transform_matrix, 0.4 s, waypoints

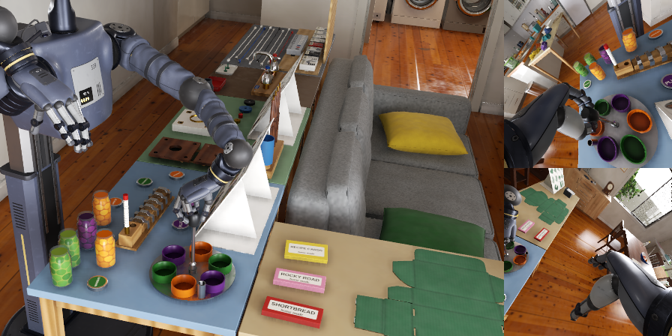R 384 -459 538, 0 0 -100, 100 0 0, 96, tips 15 -12 123, 21 106 124, 4 106 125, -13 107 122, -28 104 102. L 503 -114 186, 0 0 -100, 89 46 0, 25, tips 14 -26 124, 24 -65 125, 6 -66 125, -10 -43 56, -22 -42 51. Base. Camera 1057 -1274 1034, -29 83 -48, 93 36 7
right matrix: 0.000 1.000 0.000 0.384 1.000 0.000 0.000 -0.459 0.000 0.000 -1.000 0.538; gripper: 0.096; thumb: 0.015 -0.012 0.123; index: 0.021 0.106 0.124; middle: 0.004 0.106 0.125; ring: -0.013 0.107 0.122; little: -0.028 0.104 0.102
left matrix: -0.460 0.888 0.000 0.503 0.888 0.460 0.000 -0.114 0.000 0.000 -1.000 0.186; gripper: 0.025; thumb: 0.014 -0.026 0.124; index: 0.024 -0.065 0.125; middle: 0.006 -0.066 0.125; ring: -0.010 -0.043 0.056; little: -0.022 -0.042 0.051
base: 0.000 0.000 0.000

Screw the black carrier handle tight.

right matrix: 0.000 1.000 0.000 0.385 1.000 0.000 0.000 -0.458 0.000 0.000 -1.000 0.538
left matrix: -0.795 0.607 0.002 0.504 0.607 0.795 0.002 -0.115 -0.001 0.003 -1.000 0.187; gripper: 0.033; thumb: 0.015 -0.021 0.125; index: 0.024 -0.070 0.125; middle: 0.006 -0.070 0.126; little: -0.021 -0.042 0.052
base: 0.000 0.000 -0.001
